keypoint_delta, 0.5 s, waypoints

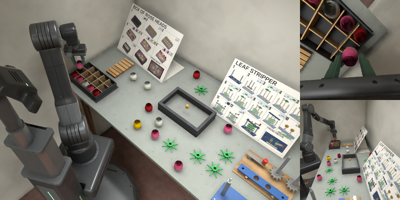R -404 1047 1152, 0 100 9, -100 0 -1, 40. Base. Camera 1151, 0 77 64, 100 0 0

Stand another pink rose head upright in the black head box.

R501514501495501500504501500
